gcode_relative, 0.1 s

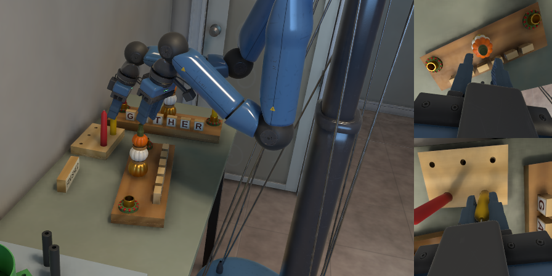R 571 -86 106, 31 3 -95, 11 -99 0, 20. L 393 139 228, 29 -13 -95, -40 -92 0, 31. Base. Camera 61 1308 803, 12 -88 -46, -98 -19 11

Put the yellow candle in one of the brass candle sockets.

T1 G91 G1 X-0.7 Y0.3 Z9.1 A0.0 B0.0 C0.0 S8.7
